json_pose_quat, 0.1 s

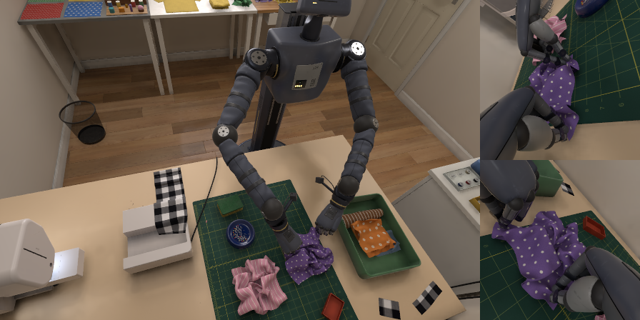R 689 -253 768, -3 6 -100, 88 47 0, 0, tips 14 39 126, 17 51 126, 6 45 63, -10 43 56, -22 42 51. L 673 -105 765, 23 4 -97, -49 87 -8, 0, tips 10 -43 125, 17 -49 125, 6 -45 63, -10 -43 56, -22 -42 51. Base. Camera 874 -573 1677, -54 23 -81, 28 96 8
{"right": {"position": [0.689, -0.253, 0.768], "rotation": [0.030, -0.513, -0.858, -0.018], "gripper": 0.000, "thumb": [0.014, 0.039, 0.126], "index": [0.017, 0.051, 0.126], "middle": [0.006, 0.045, 0.063], "ring": [-0.010, 0.043, 0.056], "little": [-0.022, 0.042, 0.051]}, "left": {"position": [0.673, -0.105, 0.765], "rotation": [0.115, -0.257, 0.959, -0.009], "gripper": 0.000, "thumb": [0.010, -0.043, 0.125], "index": [0.017, -0.049, 0.125], "middle": [0.006, -0.045, 0.063], "ring": [-0.010, -0.043, 0.056], "little": [-0.022, -0.042, 0.051]}, "base": [0.000, 0.000, 0.000]}

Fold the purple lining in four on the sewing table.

{"right": {"position": [0.688, -0.254, 0.766], "rotation": [0.031, -0.513, -0.858, -0.017], "thumb": [0.018, 0.069, 0.114], "index": [0.022, 0.026, 0.114], "little": [-0.021, 0.042, 0.051]}, "left": {"rotation": [0.114, -0.257, 0.960, -0.008], "thumb": [0.017, -0.070, 0.114], "index": [0.021, -0.026, 0.113]}}
